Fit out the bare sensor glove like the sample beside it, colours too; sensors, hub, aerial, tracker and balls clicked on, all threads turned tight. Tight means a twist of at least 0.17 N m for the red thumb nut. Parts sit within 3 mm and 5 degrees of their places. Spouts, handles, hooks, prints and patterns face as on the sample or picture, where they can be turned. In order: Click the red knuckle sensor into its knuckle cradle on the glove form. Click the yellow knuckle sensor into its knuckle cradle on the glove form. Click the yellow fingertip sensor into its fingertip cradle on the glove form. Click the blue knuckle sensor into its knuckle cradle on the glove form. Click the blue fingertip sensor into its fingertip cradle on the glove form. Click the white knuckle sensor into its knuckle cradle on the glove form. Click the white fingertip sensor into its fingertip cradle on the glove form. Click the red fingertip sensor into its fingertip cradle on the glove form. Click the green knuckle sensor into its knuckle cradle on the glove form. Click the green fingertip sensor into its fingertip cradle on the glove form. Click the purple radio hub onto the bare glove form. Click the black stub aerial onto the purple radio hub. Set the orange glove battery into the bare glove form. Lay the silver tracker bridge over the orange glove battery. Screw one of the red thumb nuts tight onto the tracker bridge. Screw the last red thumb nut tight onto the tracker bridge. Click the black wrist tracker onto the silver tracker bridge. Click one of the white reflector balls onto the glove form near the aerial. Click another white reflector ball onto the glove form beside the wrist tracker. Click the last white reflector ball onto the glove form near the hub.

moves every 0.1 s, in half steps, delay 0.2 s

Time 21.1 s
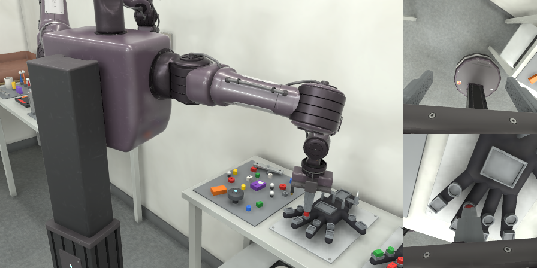C524 R582670485500600500595500469000e558566424 L452600602500600500593500463110e382516578

R498534499
R498536499
hold
R498520499 L509500501
R498506499
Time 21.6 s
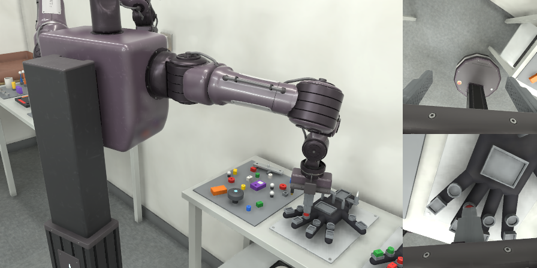C524 R582671485501600500595499469000e559565426 L451600602501600500593499463110e382516578

R498502499
hold
hold
hold
R495484504 L479508503500494500500
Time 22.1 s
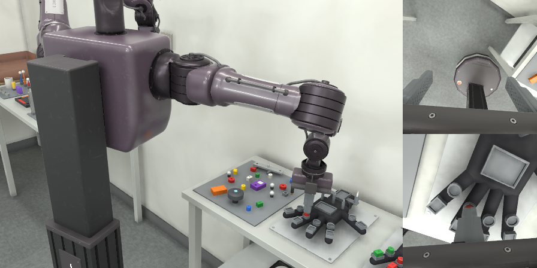C524 R582671485500600500595500469000e558566425 L452600602500600500593500463110e382516578

R491468511 L462518507500488500500
R478466526500502500500 L446524510500486500500
R463474543500504500500 L435526513500484500500
R453482558 L430530512500480500500e452524497
R449490567500502500527 L433532512500480500500e450526496
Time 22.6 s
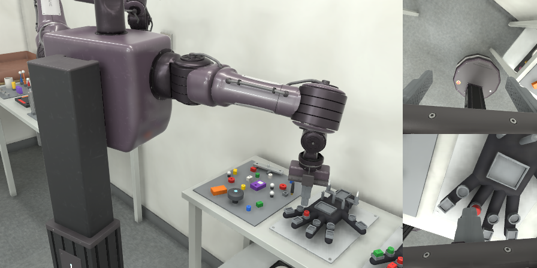C524 R578665491500600500595500467000e559565426 L442605604500600500596500473110e373520578

R446494572500504500500 L444528509500484500500e460524496
R441496576e534492577 L457520508500488500500
R440496578500502500500e533488585 L476510504500492500500
R439498580500504500500e529490595
R439502580e522496600
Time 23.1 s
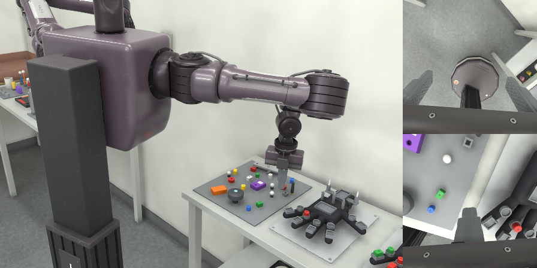C524 R563663511500600499594500465005e567564444 L429611607500600500599500487110e362525577

R439506580502504501500e513500601
R440512578e506502601
R443520573502502501500e495510599
R451530561500502500500e493514588
R461536549501504498500
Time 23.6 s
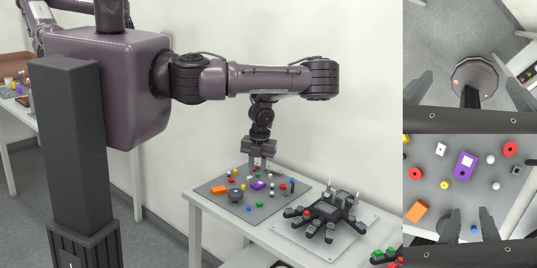C524 R546667533500600500593500462027e570564472 L429611607500600500599500487110e362526577

R477540528
R489542514
R496536502502500501500
R498524499
R499510497
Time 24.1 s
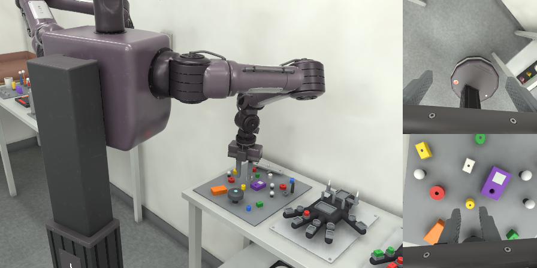C524 R540677541500600500592500460027e568569484 L429611607500600500599500487110e362526577

R499502497
hold
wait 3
L500498496
hold
hold
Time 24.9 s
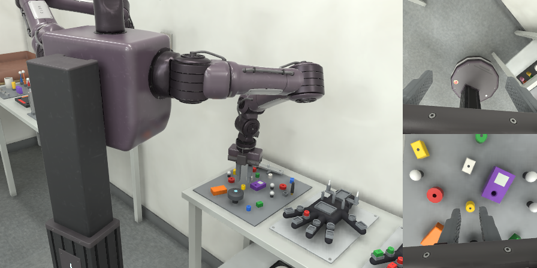C524 R540679541500600500592500460027e568570484 L429611606500600500599500487110e362526577

hold
R500512500
R500526500
R499526497
R499518497
R499508497
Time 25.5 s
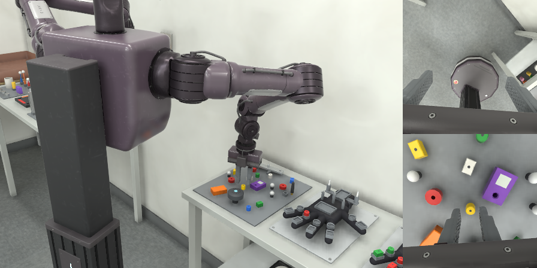C524 R541683541500600500592500460027e567572485 L429611606500600500599500487110e362526577

hold
R498498499500500500473
hold
hold
R501500498
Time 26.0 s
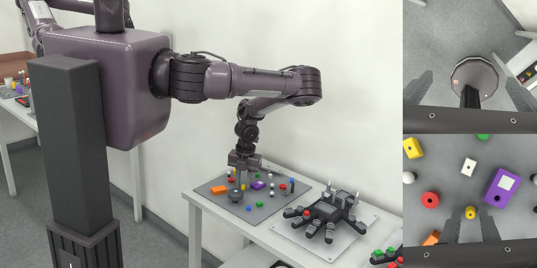C524 R540684541500600500592500460027e567573485 L429611606500600500599500487110e362526577

hold
hold
hold
hold
R499478497e502486501
R500456496e505476492
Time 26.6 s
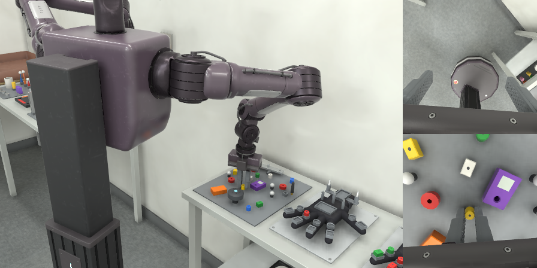C524 R541685541500600500592500460014e567573485 L429611606500600500599500487110e362526577

R508442491e507472481 L499498497
R519438481500498500500e509472468
R537438472e511472450
R553444458500498500500e510472440
R568458446
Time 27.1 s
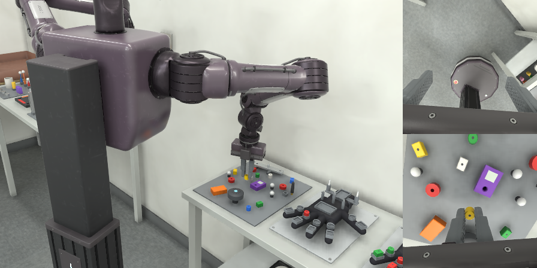C524 R545670538500600500592500461014e569565476 L429611606500600500599500487110e362526577

R576470437499498502500
R580480435500498500500
R583488434498496499500
R583494434
R583496434
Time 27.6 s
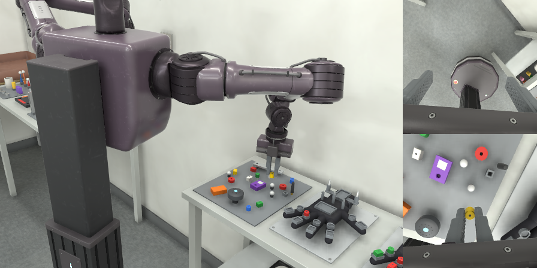C524 R566662521500600500593500464014e569562454 L429611606500600500599500487110e362526577

R583498434501498498500
R583500434501496498500
R583500434
R583500434498498499500
R580502435
